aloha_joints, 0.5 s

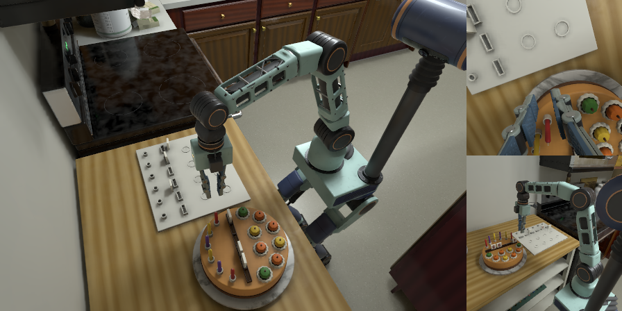R joints 3 17 15 83 -2 79 -72, 515 89 1035, 2 5 -100, -99 11 -2, 23. Torso joints 229. Base. Camera 672 581 1759, -27 -61 -75, -92 39 1
[0.047, 0.293, 0.261, 1.455, -0.029, 1.373, -1.258, 0.16, 0.229, 0.000, 0.000, 0.000]

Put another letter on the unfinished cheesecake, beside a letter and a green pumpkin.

[0.304, 0.399, 0.193, 1.367, 0.060, 1.354, -1.635, 0.20, 0.229, 0.000, 0.000, 0.000]
